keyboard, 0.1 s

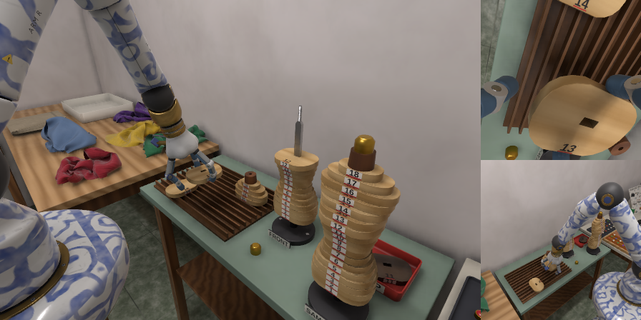R -140 386 691, 23 96 15, 80 -28 53, 87, tips 0 -50 146, 45 27 147, -45 26 147. Base. Camera 1275, -2 44 90, 100 4 0

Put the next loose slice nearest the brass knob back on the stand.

> d7 r20 s2 e4 x15
